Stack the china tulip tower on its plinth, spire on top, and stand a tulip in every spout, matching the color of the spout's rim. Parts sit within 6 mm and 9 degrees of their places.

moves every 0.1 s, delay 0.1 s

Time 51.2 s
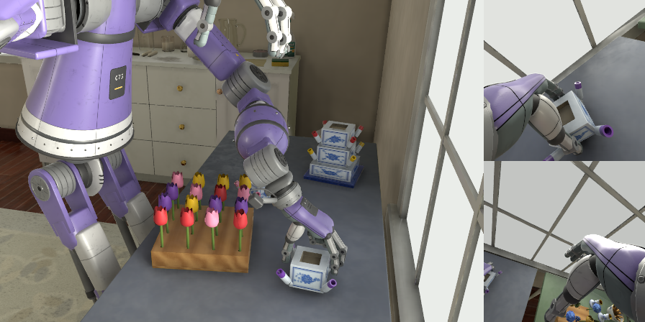C523 R501523401501600500588499453096t515488623i521606624m504606625r487607622e420515389 L538640444500600499405500532083t515503625i524404625m506404625r490460566e506570525

Lt500489500i500510500m500510500
Lt500492500i500504500m500504500r500500499
Lt501477499i499509500m500509499r500500497
Lt502462494i499517499m500516497
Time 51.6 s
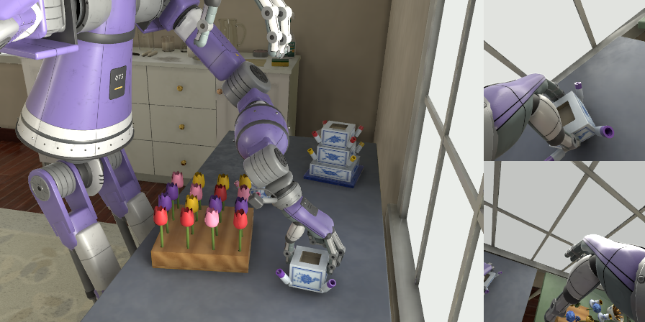C523 R501523401501600500588499453096t515488623i521606624m504606625r487607622e420515389 L538641444500600499405500532067t515495625i524413625m506413625r490460566e506570525

Lt502460493i499519499m499518496r500500497
Lt502459491i499522498m499522495r500500497
Lt502461492r500500497
Lt502463493i498521498m500521496r500500497
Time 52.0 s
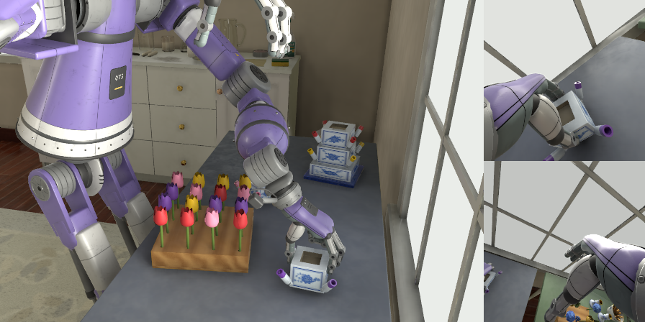C523 R501523401501600500588499453096t515488623i521606624m504606625r487607622e420515389 L538641444500600499405500532065t515492625i524413625m506413625r490459562e506570525

Lt502466494i499519498m500519496r500500497
Lt502469495i499518499m500518497
Lt502471496i499516499m499516497r500499497
Lt502472496i499515499
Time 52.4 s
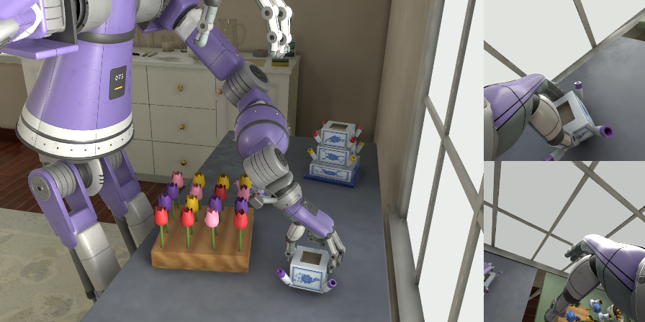C523 R501523401501600500588499453096t515488623i521606624m504606625r487607622e420515389 L538641444500600499405500532065t515493625i524413625m507413625r490459558e506570525

Lt502473497m499514498
L500499500t502474497i499514499r500499499
L500497500
L500492500t501475497i499513499m500513498r499498499
L500483500t501474497e509493504
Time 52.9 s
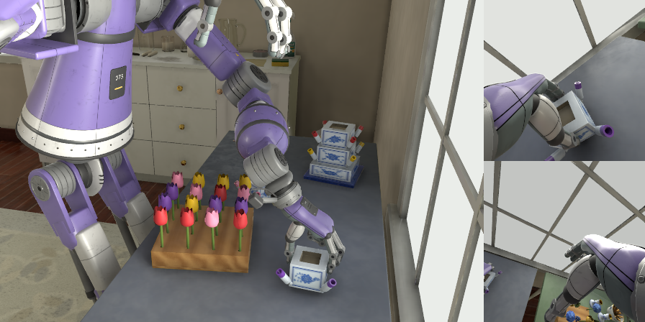C523 R501523401501600500588499453096t515488623i521606624m504606625r487607622e420516389 L538640444500600500405500532065t516494625i524413625m506413625r490458556e506570525

L500476500
L500475500
L500479499
L500487500
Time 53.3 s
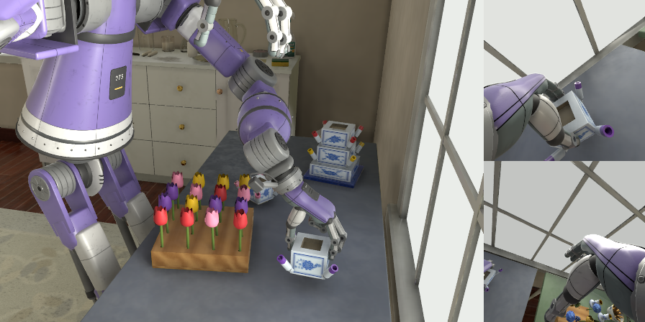C523 R501523401501600500588499453096t515488623i521606624m504606625r487607622e420516389 L538631444500600499405500532065t516494625i524413625m506413625r489456555e510567527

hold
hold
hold
L502496508
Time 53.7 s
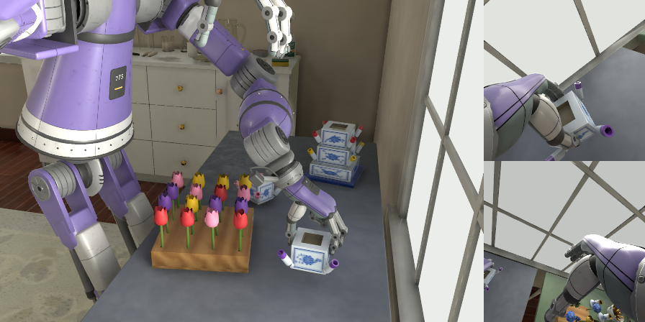C523 R501523401501600500588499453096t515488623i521606624m504606625r487607622e420516389 L538629444500600499405500532065t516494625i524413625m506413625r489456555e511566527

L505492517
L509488529500501500500
L511486537e515493539
L513484545500501500500e515490546
